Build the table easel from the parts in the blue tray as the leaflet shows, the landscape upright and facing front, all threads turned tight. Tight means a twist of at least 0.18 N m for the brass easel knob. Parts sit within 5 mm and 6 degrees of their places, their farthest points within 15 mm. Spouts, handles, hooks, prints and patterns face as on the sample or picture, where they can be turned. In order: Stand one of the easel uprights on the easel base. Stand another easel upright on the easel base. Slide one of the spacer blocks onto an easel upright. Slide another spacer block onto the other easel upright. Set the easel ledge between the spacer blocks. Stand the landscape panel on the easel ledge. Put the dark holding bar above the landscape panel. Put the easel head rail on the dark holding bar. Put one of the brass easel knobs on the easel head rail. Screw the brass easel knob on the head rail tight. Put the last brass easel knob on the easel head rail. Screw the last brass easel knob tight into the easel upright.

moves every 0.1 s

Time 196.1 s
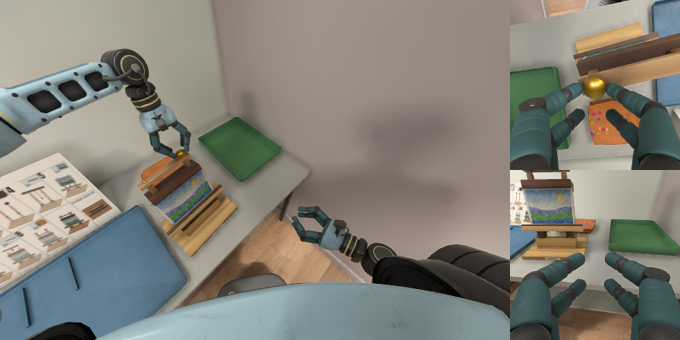C554 R535631300422521559561500579022t519481631i519519631m481519631r481481631e564596196 L441594341518597486419507442024t518519631i519479631m481480631r481521631e397539279

Lt500499500i500505500m500505500r500496500
Li500500499m500505500r500496500
Li500500499m500505500r500496500
Lm500505500r500496500
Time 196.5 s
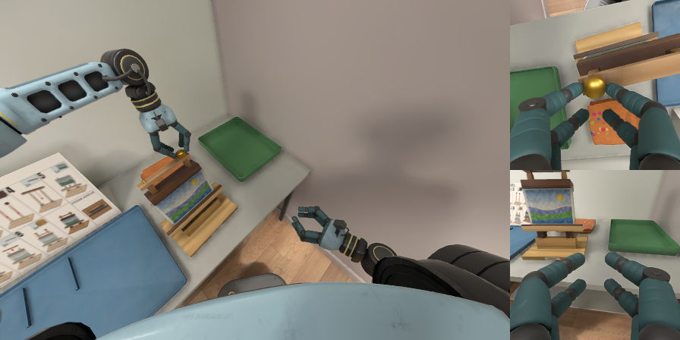C554 R535631300422521559561500579022t519481631i519519631m481519631r481481631e564596196 L441594341518597486419507442024t518519632i519479631m481486631r481517631e397539279

Lm500505500r500496500
Lm500505500r500496500
Lm500505500r500496500
Lm500505500r500496500
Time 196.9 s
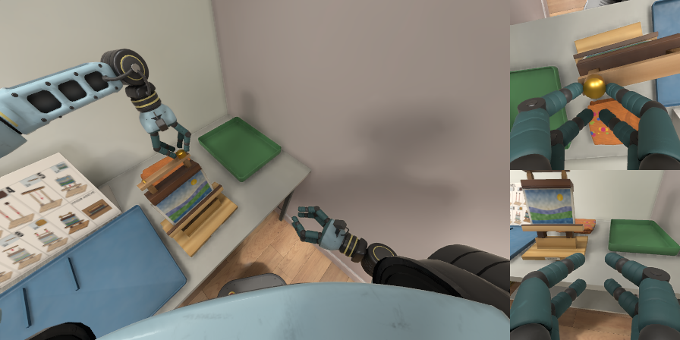C554 R535631300422521559561500579022t519481631i519519631m481519631r481481631e564596196 L441594341518597486419507442024t518519632i519479631m481491631r481512631e397539279

Lm500505500r500496500
Lr500496500
Lr500496500
Lr500496500
Lt500498500r500497500
Lt500487495i500518494m500518490r500483491
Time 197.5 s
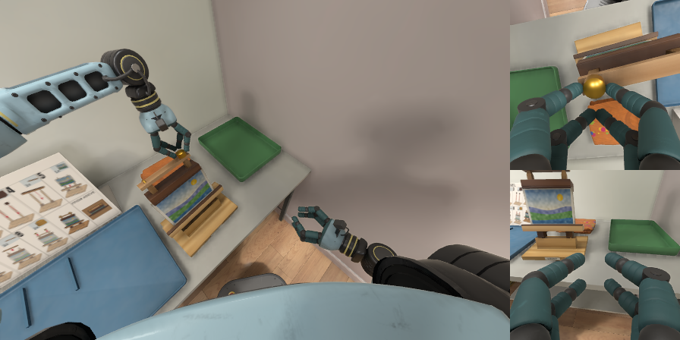C554 R535631300422521559561500579022t519481631i519519631m481519631r481481631e564596196 L441594341518597486419507442024t518519632i519479631m481494632r481508632e397539279

Lt500476488i500535482m500533476r500468478
Lt500469482i500544470m500541463r500460465
L501499499501504499500t500471483r500461466
L505498499504523497500
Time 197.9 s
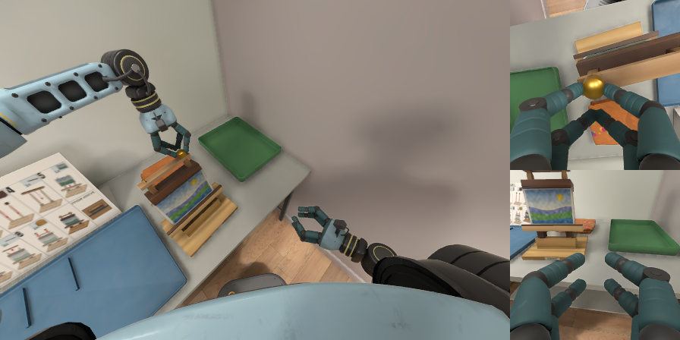C554 R535631300422521559561500579022t519481631i519519631m481519631r481481631e564596196 L441594341518597486417508445019t518515630i519480631m481497630r481506630e397539279

L510497500508545494500
L514497499511561492500t501472484i500544470
L516496498512567491500
L516496495512568490500
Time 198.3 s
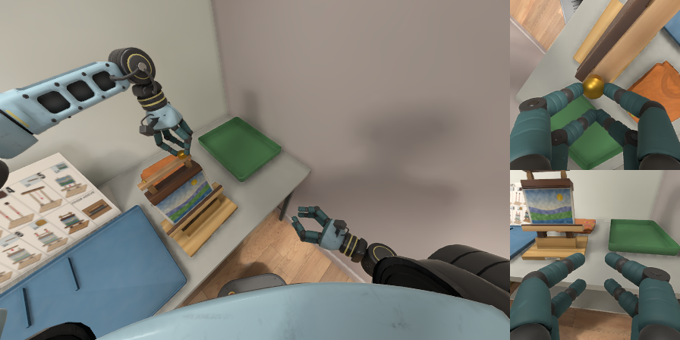C554 R535631300422521559561500579022t519481631i519519631m481519631r481481631e564596196 L445594340518597486403520513019t519516630i519480631m481497630r481506630e399541281

L515496493512568490500
L513496491512568491500
L510496490513568491500
L508496488513568490500e495502496
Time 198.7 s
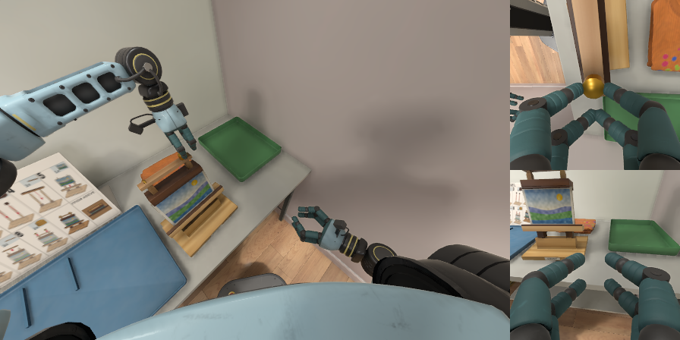C554 R535631300422521559561500579022t519481631i519519631m481519631r481481631e564596195 L449593338517598486448521582019t519516630i519480631m481497630r481506630e399543281

L505497487512568490500
L503497486512568491500
L501498487511565491500
L500498491508545494500
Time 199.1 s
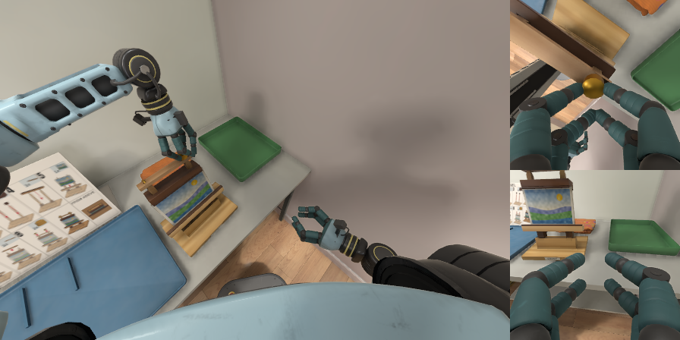C554 R535631300422521559561500579022t519481631i519519631m481519631r481481631e564596195 L450592334517598486525509596019t519516630i519480631m481497630r481506630e397544279

L500499495504523497500
hold
hold
L501499499500500500500
hold
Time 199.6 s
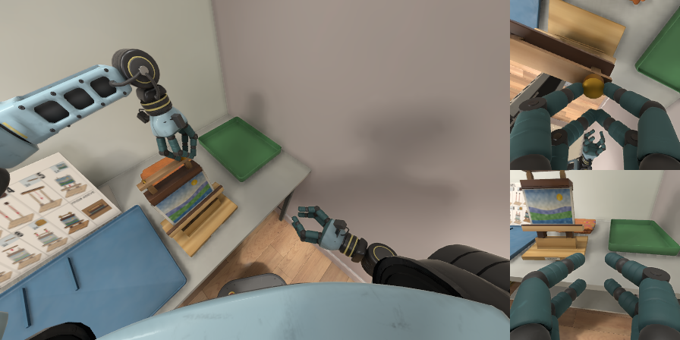C554 R535631300422521559561500579022t519481631i519519631m481519631r481481631e564596196 L450592333517598486537507593019t519515630i519480631m481497630r481506630e396545279

L501499498501503499500
L500499496503515498500
L498499494505529497500t499472485i501544469
L497499492506539496500
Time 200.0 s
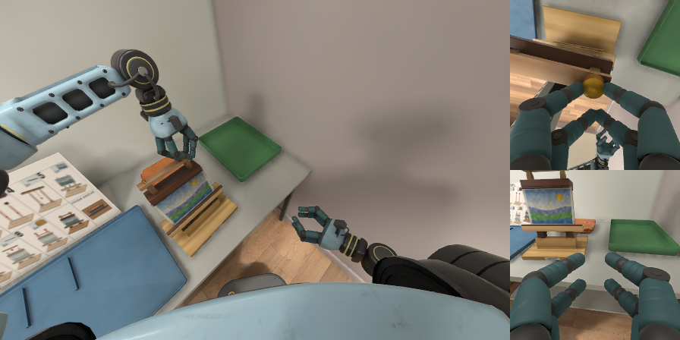C554 R535631300422521559561500579022t519481631i519519631m481519631r481481631e564596195 L450592332516598486556503583019t519516630i519480631m481497630r481506630e396545279

L497499492506540496500
L498499494504529497500
L499499496502515498500
hold
